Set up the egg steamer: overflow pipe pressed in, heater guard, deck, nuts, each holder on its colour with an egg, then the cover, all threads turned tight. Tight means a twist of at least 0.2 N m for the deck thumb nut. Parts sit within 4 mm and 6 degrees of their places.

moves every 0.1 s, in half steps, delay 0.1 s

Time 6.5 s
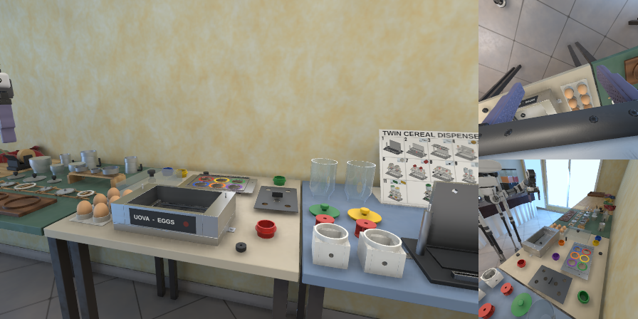C514 R375522373500600500407500537110e329500306

hold
B503499501
B512498503
B524497507
B536495510
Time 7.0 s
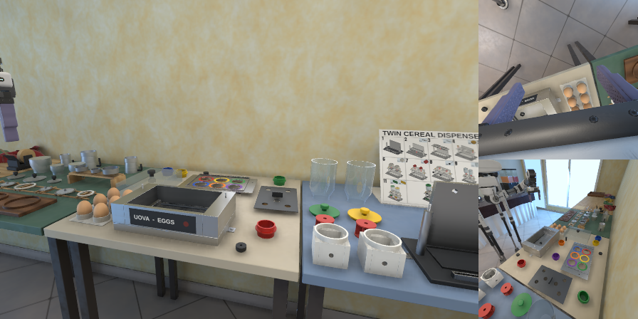C514 R376522377500600501407500536110e331500309

B546493513
B553492516
B559492518
B563492518
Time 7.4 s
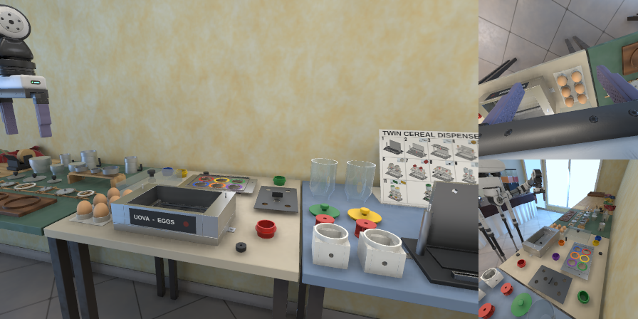C514 R380522396500600500405500531110e338500326

B564491518
B563491518
B559492517
B553493516
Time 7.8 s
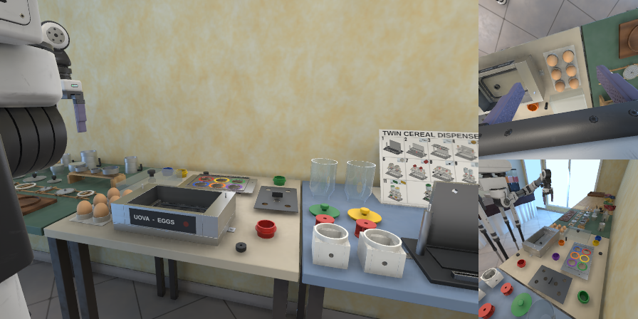C514 R384522420500600500404500526110e346500348

B546494514
B537495511
B526496507
B514498504
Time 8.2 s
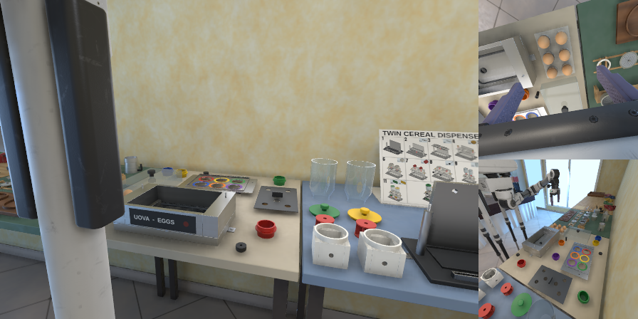C514 R386522435500600500403500523110e350500361

hold
hold
hold
hold
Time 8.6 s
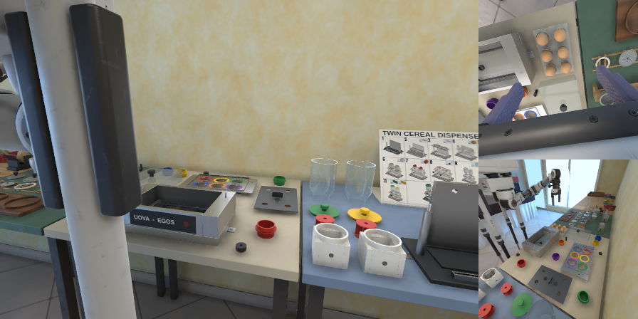C514 R386522435500600500403500523110e350500361

hold
hold
hold
R511508508500484500460e503482501
R524518519500468500460e507456501
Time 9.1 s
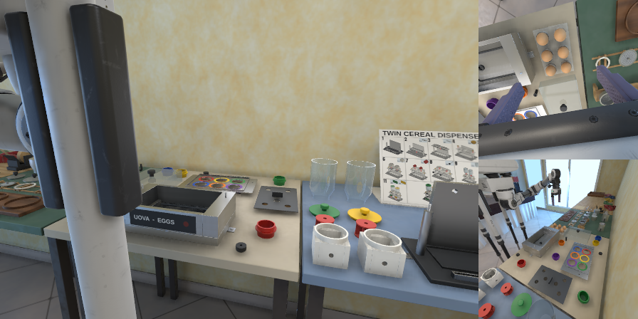C514 R386522436500600500402500521110e350499361

R542530532500460500460e515436510
R556540541500456500500e517452532
R562548548500452500500e518480554
R567552553502452499460
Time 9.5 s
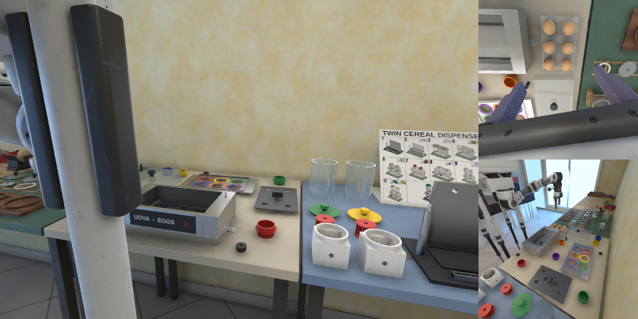C514 R396530443500600500401500490089e354489368

R567556553502454499461
R568558550502456499500
R566560551502456499500
R565562549502458499500
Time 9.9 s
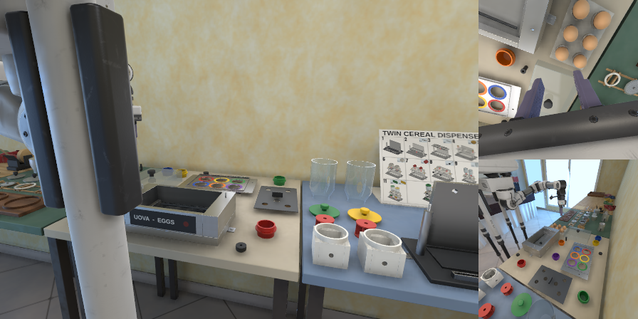C514 R411542455500600500410500456043e359491384

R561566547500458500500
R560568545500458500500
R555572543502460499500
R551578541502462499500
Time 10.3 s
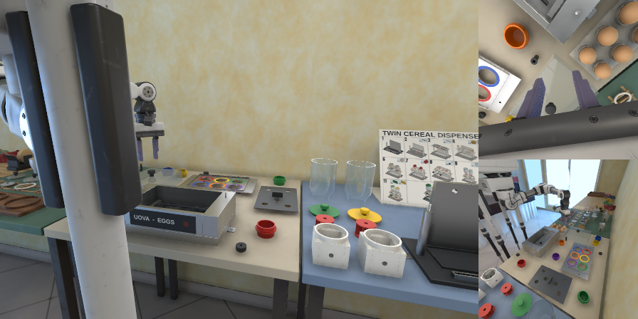C514 R424557465500600500428500430043e366496398

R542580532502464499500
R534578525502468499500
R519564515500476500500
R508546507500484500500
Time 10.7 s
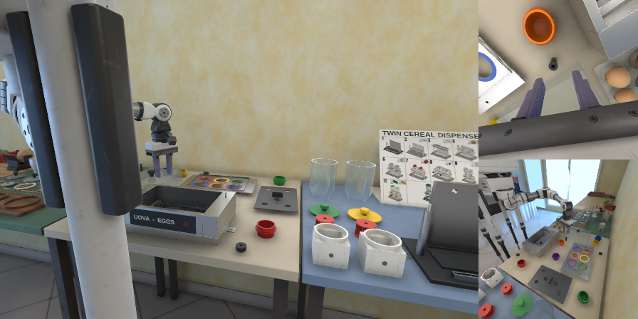C514 R432574472500600500449500414043e372504407

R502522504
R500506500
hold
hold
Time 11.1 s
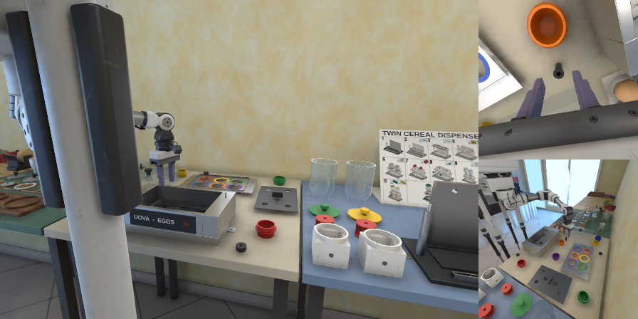C514 R433579472500600500453500412043e372505407

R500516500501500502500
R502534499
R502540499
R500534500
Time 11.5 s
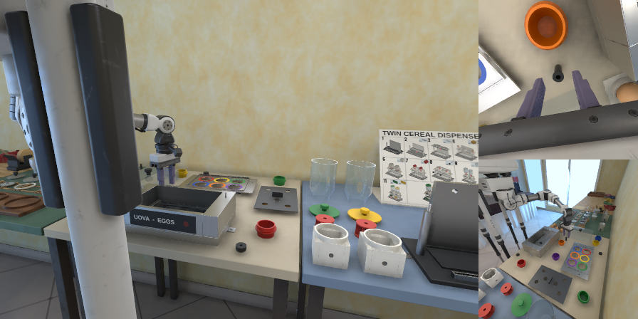C514 R433584472500600501453500412043e373508408

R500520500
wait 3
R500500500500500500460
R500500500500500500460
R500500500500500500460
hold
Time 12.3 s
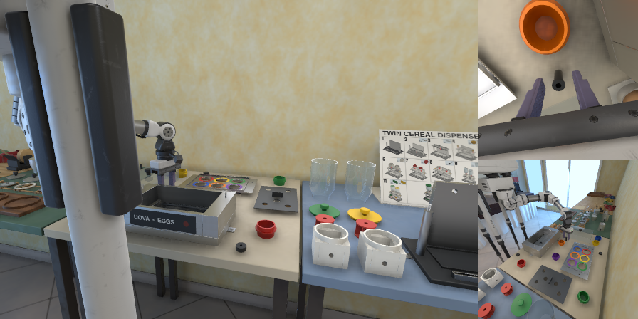C514 R433587472500600501453500412043e373509408

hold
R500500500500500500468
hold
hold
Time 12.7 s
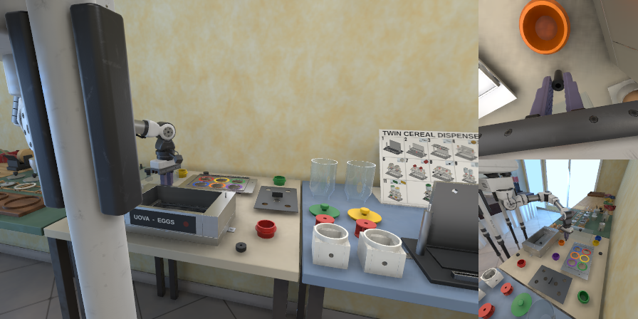C514 R433587472500600501453500412017e373509408

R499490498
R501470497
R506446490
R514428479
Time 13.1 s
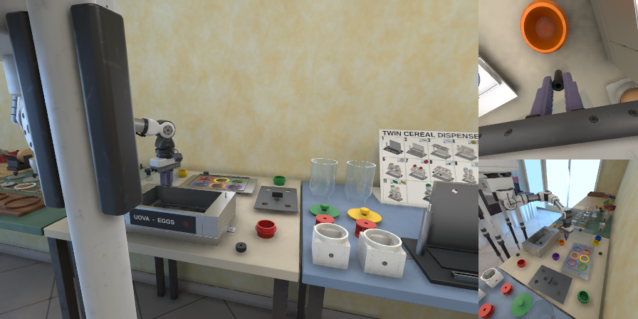C514 R433583472500600501453500412017e372506407

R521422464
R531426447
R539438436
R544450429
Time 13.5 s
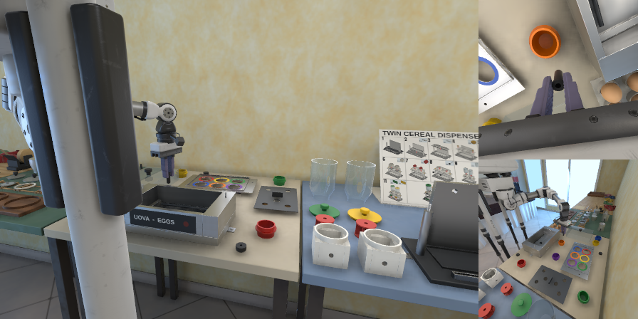C514 R439566462500600501453501412017e371496404

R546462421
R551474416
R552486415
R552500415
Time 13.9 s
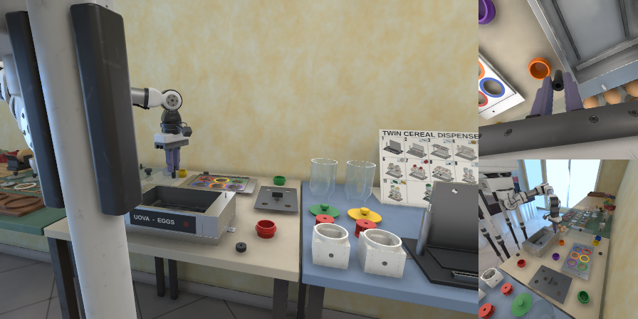C514 R450559445499600501453501412017e371491402

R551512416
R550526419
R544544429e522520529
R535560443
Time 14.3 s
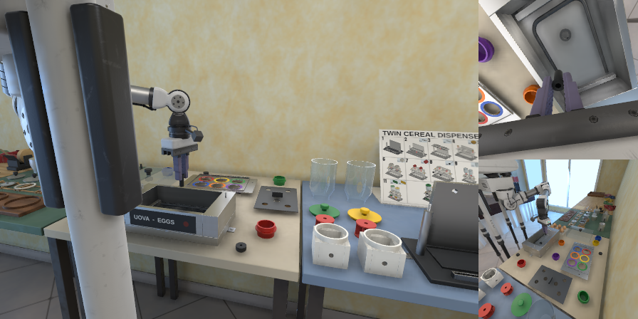C514 R461563427499600501453501412017e375491407

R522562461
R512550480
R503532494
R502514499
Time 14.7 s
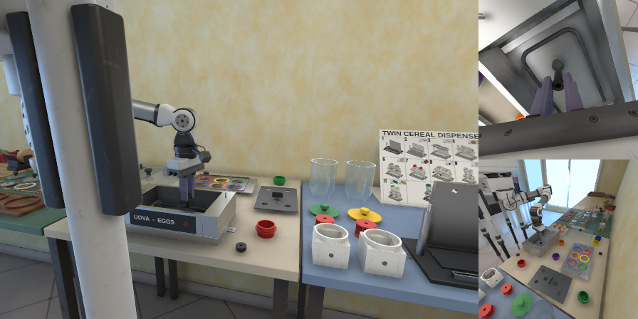C514 R465575420500600500453500412017e378497411

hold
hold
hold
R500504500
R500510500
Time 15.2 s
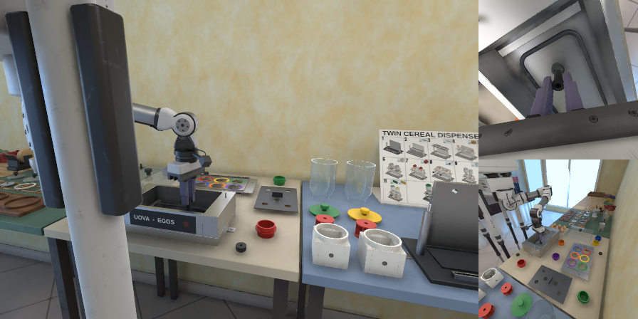C514 R465576420500600500453500412017e378497411

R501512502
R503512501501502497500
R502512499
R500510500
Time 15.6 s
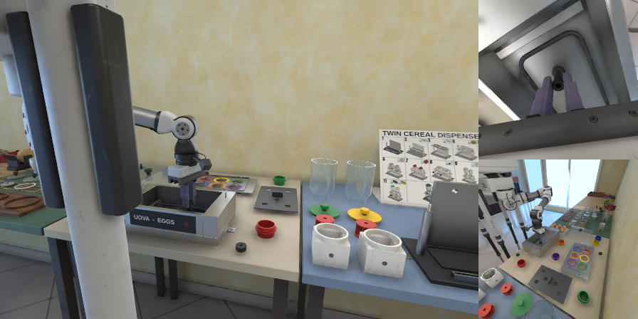C514 R465579420501600501452501412017e378499411

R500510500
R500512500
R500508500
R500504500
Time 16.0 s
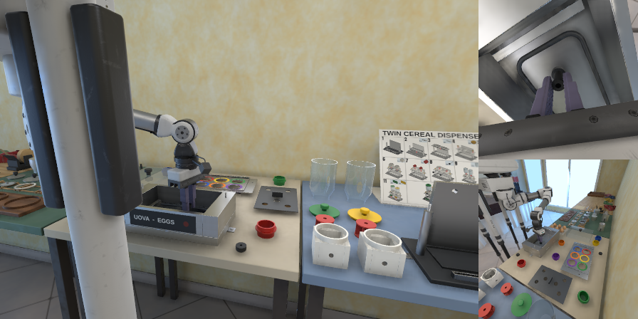C514 R465581420501600501452501412017e378500412

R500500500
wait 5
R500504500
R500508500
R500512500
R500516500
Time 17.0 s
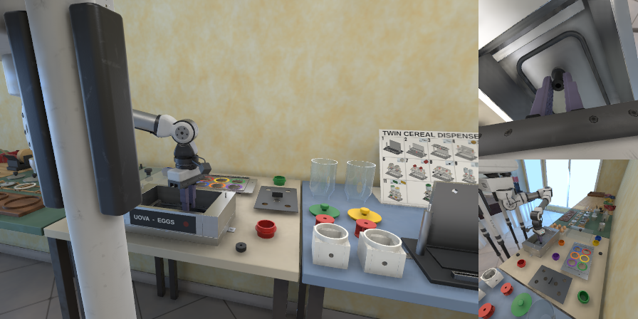C514 R465581420501600501452502412017e378500412

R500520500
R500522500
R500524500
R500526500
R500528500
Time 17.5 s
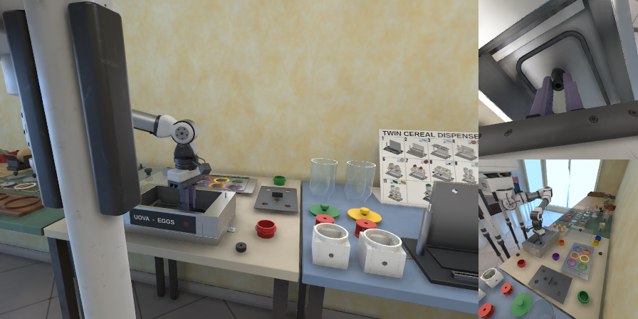C514 R465581420501600502452502412017e378500412

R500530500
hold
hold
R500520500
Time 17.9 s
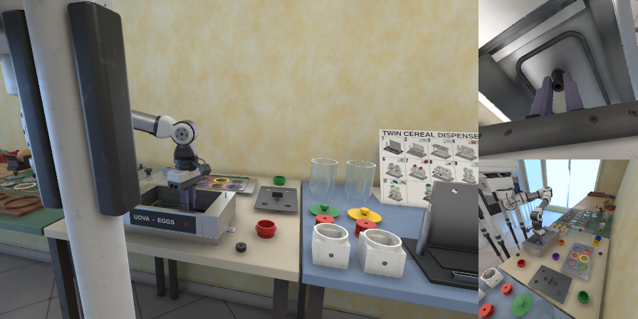C514 R465581420501600502452502412017e378500412

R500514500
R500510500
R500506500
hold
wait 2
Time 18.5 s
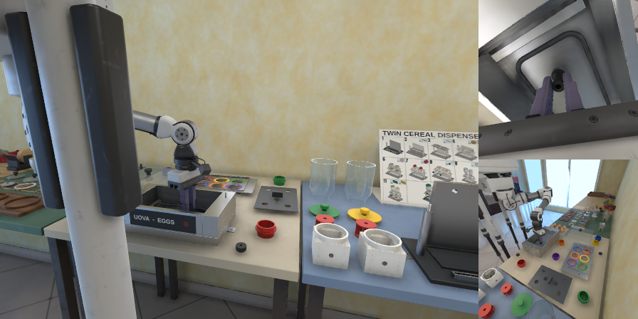C514 R465581420501600501452502412017e378500412

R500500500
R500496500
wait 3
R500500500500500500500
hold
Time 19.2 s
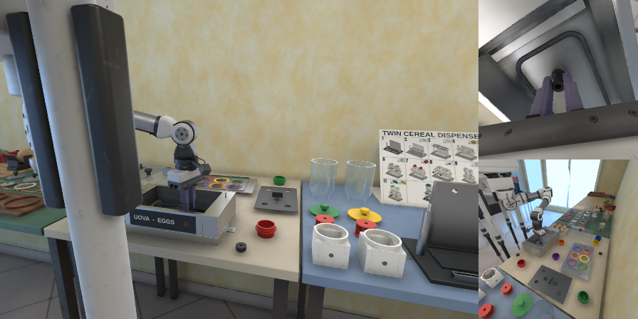C514 R465581420501600501452502412017e378500412

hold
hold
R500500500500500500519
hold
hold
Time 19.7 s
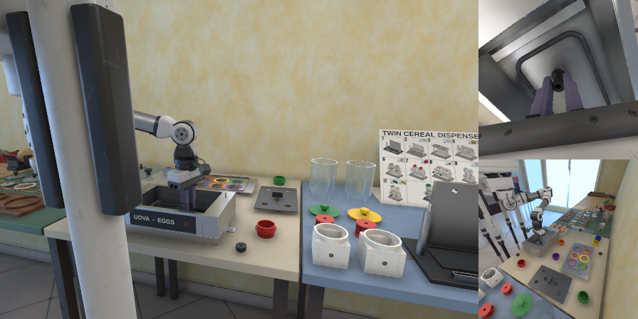C514 R465581420501600501452502412020e378500412

hold
hold
hold
R500490500
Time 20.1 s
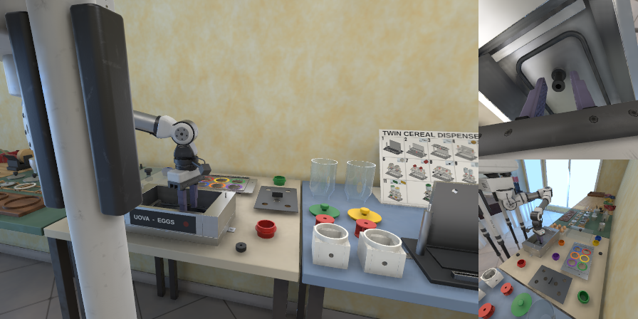C514 R465581420501600501452502412036e378500412

R499468498498500501500
R505450502498498501500
R516444509500496500500
R533450523500494500500
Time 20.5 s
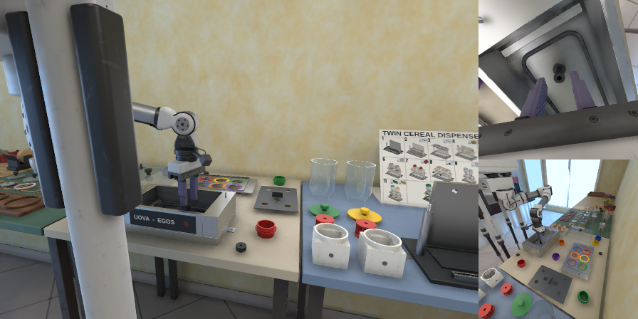C514 R467572421501600501453501412036e379495411

R559466539500490500500
R582478551500490500500
R591488560500490500500
R592496562500490500500
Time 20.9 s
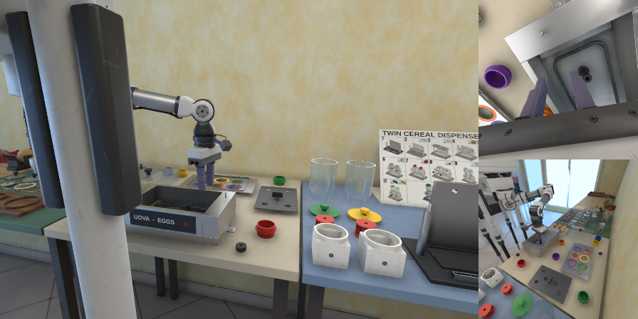C514 R483566432501600501460501408036e394493422

R591502560500490500500
R593506559500490500500
R593510559500492500500
R591512560502492499500
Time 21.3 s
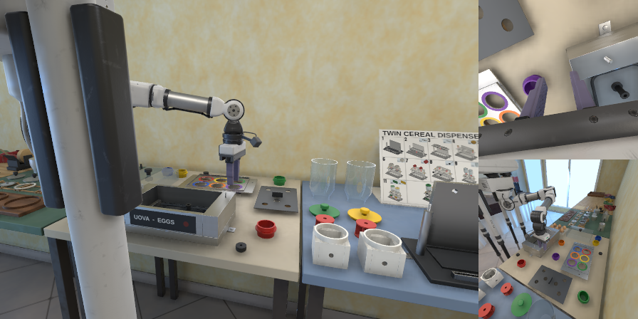C514 R503567445500600500467500406036e415495431

R589516561502490499500
R590518563502490499500
R592522562502490499500
R588526559502490499500
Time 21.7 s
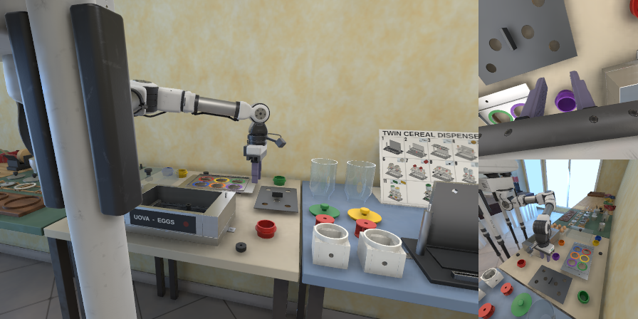C514 R523570458500600500474500403036e437500435

R584532555502492499500
R571536548502492499500
R548538535503492501500
R525532521503494501500
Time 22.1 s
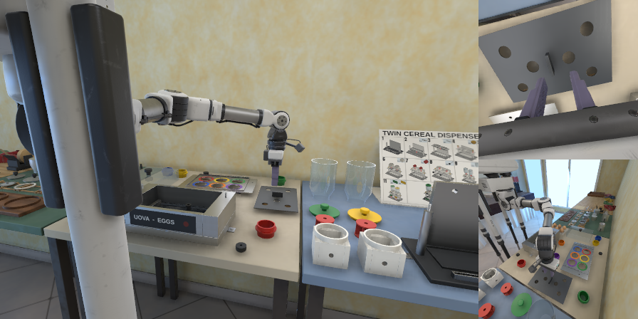C514 R538578468500600500480500402036e456507434

R509516509
hold
hold
hold
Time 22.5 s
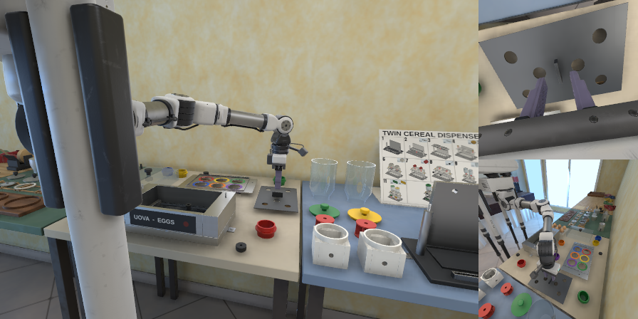C514 R539580469500600500481500402036e458508433

R498518501499500498500
R498536501
R498542501
R500536500
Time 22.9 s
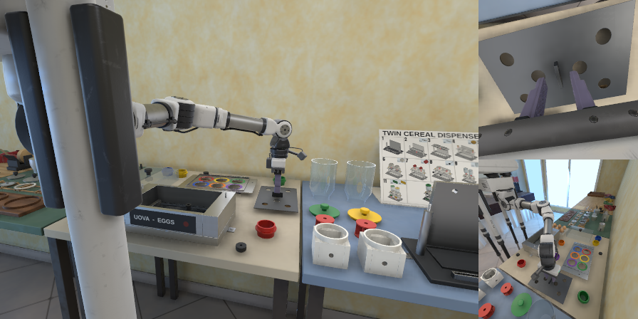C514 R539586469500600500481500402036e458511434

R500520500
R500506500
hold
hold
R500500500500500500464
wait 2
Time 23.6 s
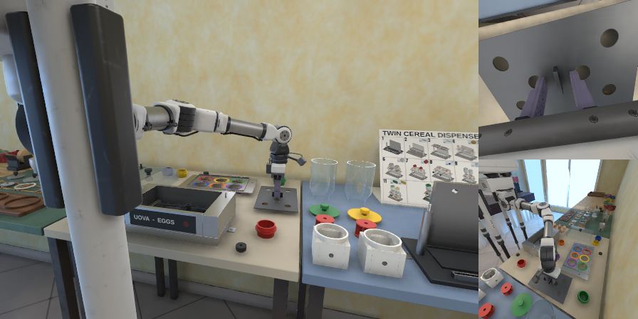C514 R539588469500600500481500402036e458513433

hold
hold
hold
hold
